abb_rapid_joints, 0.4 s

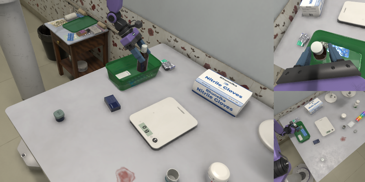R joints 18 -50 82 100 -128 47 2, 535 67 88, 67 -26 -70, -36 -93 0, 58. Camera 492 -782 680, 2 72 -69, 100 4 8
MoveAbsJ [18.3,-50.3,82.2,99.5,-128.1,47.0,1.7], vmax, fine, tool0;
g_MoveTo 57.5;

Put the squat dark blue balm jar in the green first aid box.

MoveAbsJ [20.6,-52.7,64.3,116.3,-125.4,45.3,1.2], vmax, fine, tool0;
g_MoveTo 93.5;
